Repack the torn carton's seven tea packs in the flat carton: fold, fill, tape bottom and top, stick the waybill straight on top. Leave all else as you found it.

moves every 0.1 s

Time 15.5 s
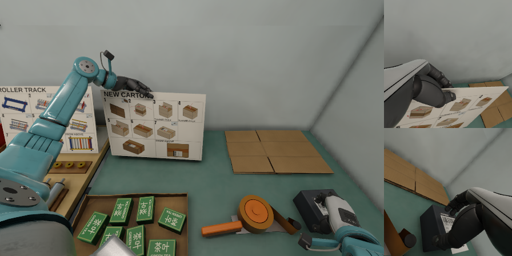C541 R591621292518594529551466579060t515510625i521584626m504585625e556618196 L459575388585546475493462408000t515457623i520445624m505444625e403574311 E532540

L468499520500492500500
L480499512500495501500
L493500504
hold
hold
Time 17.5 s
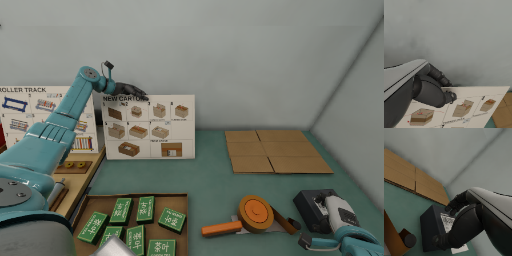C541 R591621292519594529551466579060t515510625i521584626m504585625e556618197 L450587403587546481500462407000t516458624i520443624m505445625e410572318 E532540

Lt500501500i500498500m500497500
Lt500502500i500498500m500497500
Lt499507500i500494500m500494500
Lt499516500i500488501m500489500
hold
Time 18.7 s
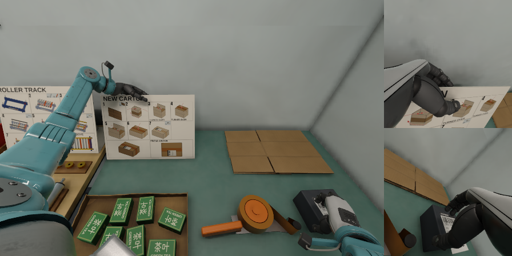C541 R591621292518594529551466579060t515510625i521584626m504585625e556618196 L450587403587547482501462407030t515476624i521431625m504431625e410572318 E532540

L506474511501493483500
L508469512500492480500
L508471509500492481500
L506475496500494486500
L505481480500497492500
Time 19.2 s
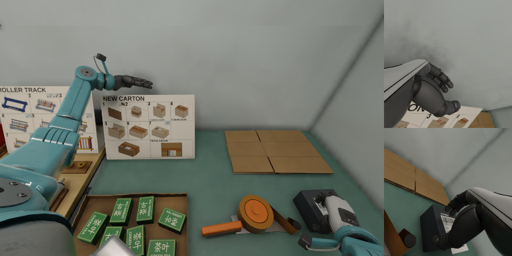C541 R591621292518594529551466579060t515510625i521584626m504585625e556618196 L454572406598518493501462407030t515476624i521431625m504431625e412575317 E532540

L506486466501499496500
L510491457
L515496451
L518499447
L519501445
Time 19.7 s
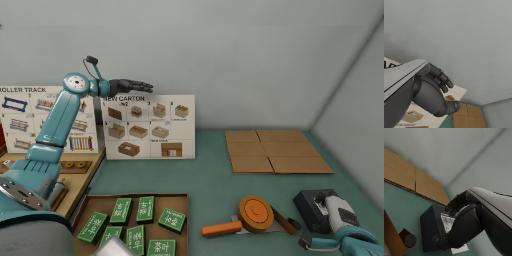C541 R591621292518594529551466579060t515510625i521584626m504585625e556618196 L460567383599515495501463407030t515476624i521431625m504431625e402587299 E532540

L518501449
L511500468
L504500489
L501501500
hold
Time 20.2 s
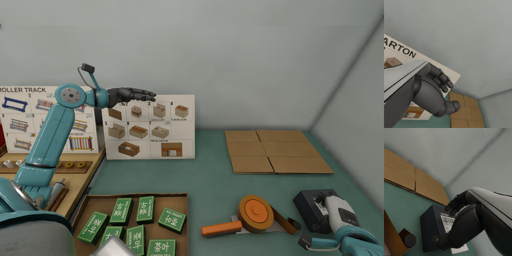C541 R591621292518594529551466579060t515510625i521584626m504585625e556618196 L465567369599515495501463407030t515476624i521431625m504431625e401593290 E532540

L500500500500500500500
hold
R500490500e510498502
R500471500e530494508
R500468500e534493511
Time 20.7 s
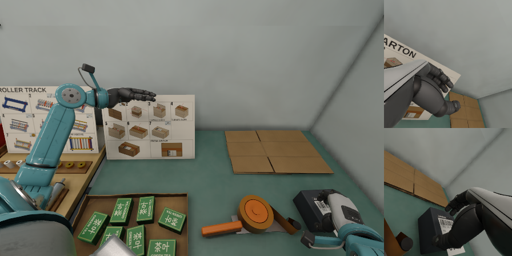C541 R591615292519594529551466579060t515510625i521584626m504585625e562617198 L465567369599515495501463407030t515476624i521431625m504431625e401593290 E532540

R500483500e519496507
hold
R500499500
hold
B501497503
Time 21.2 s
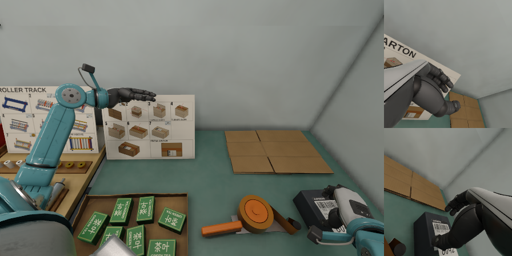C541 R591611292519594529551466579060t515510625i521584626m504585625e567616200 L465567369599515495501463407030t515476624i521431625m504431625e401593290 E532540

B503489513
B507479527
B510468541
B513459553
B516452561
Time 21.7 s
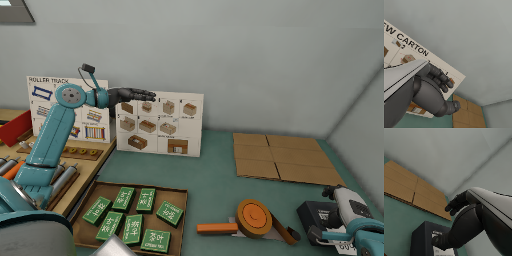C541 R591611292519594529551466579060t515510625i521584626m504585625e567616200 L465567369599514495501463407030t515476624i521431625m504431625e401593290 E532540

B519447567
B520445571
B520445571
B518447568
B516452562
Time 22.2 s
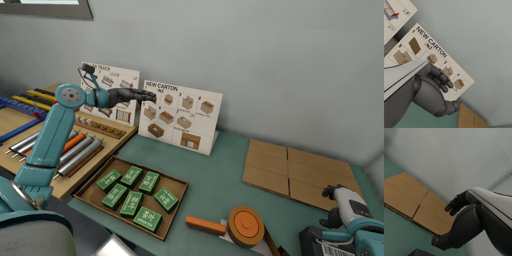C541 R591611292519594529551466579060t515510625i521584626m504585625e563616199 L465567369599515495501463407030t515476624i521431625m504431625e400593293 E532540

B514459554
B512467543
B508476531
B504487517
hold
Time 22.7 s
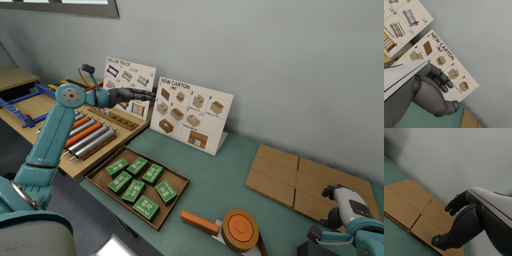C541 R591611293518594529551466579060t515510625i521584626m504585625e566616200 L465567369599515495501463407030t515476624i521431625m504431625e400593291 E532540

hold
hold
hold
hold
hold
E499500
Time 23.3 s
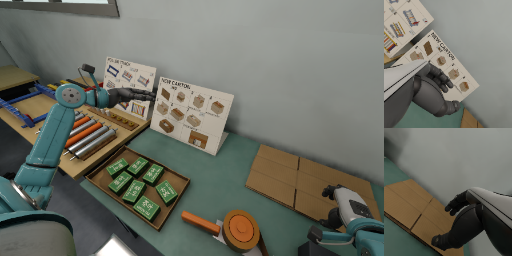C541 R591611292518594529551466579060t515510625i521584626m504585625e567616200 L465567369599515495501463407030t515476624i521431625m504431625e401593290 E532540

E483502
E455505
E423509
E402512
E401513
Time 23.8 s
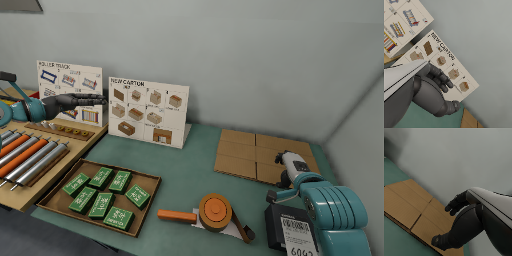C543 R564610320508594533523466591060t515510625i521584626m504585625e572615224 L420566351595515528531463413030t515476624i521431625m504431625e385592255 E513542

E420510
E452506
hold
hold
hold
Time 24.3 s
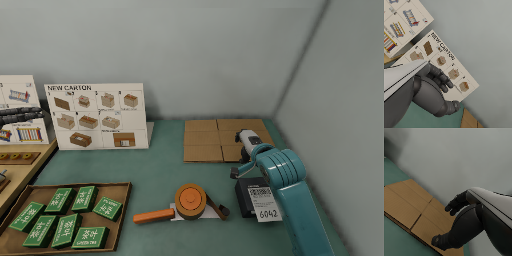C545 R542609332500594534502466594060t515510625i521584626m504585625e571614241 L395566331587515548550463422030t515476624i521431625m504431625e382592230 E500544

hold
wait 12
R508500507501501499500e510497505 L515508506504506509500t500505500i500495500m500495500
R516500515502502498500e515495509 L530516511507513517500t500510500i500489500m500490500
R520500518502502498500 L537519514509516521500t500514500i500486500m500486500
R519499518502502499500 L537519513509516521500
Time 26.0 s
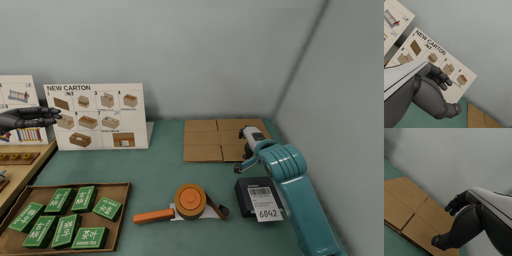C545 R548609337503593536503464593060t515510625i521584626m504585625e575612243 L405572334589529536543480412048t515484624i521421625m504422625e383592233 E500544

R519499517503503499500 L536520512509516521500
R519499517503503498500 L536520513509515521500
R519500518502502498500 L537519513509515521500
R519500518502502498500 L538519512509516521500
R519499517502503498500 L538519512509516521500
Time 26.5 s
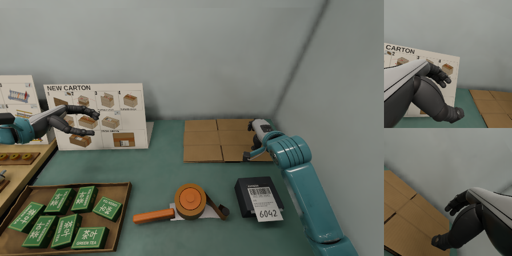C545 R558609347508592539506460592060t515510625i521584626m504585625e579610247 L425583339580557519517508402060t515490624i521416625m504416625e384591242 E500544

R520499517503503498500 L538519512509515521500
R520499518503502498500 L538519512509515521500
R519500517502502498500 L538519512509515521500
R519500517502503498500 L538520512508515521500
R519500517503503498500 L539520511508516521500
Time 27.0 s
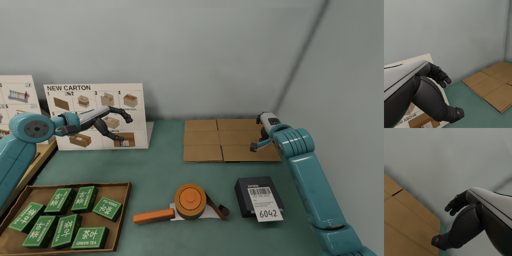C545 R568608355512590542509457590060t515510625i521584626m504585625e582608252 L442594345559580511486524404060t515490624i521416625m504416625e389591255 E500544

R519500517503502498500 L539520511509516521500
R519499518502502498500 L539520511509515520500
R519499518502502498500 L539520511509515520500
R519500518503503498500 L538520511509515520500
R521503518 L535522513508514519500
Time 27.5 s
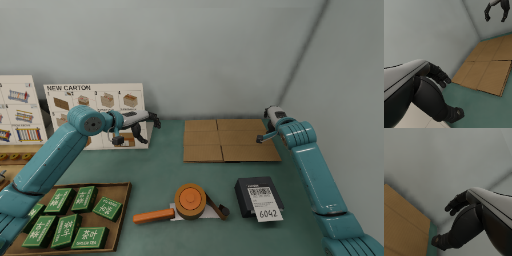C545 R580608365519587546511452587060t515510625i521584626m504585625e584605256 L464606351525596514446526420060t515490624i521416625m504416625e400591270 E500544

R522506519502502499500 L530524515507512516500
R525512520 L524526519506509512500
R527516521501501499500 L517527523504507509500
R529521523 L510529527502504506500
R531525524 L504531530502502503500
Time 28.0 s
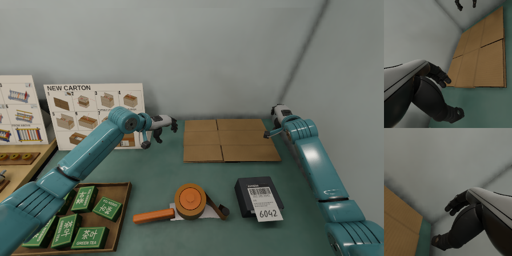C545 R592614375521586547512450586060t515510625i521584626m504585625e587601262 L475619361507598520429519432060t515490624i521416625m504416625e414590279 E500544

R532527525 L500533532
R530526523 L499531530
R519517514 L499519519
hold
R500500500 L499500501
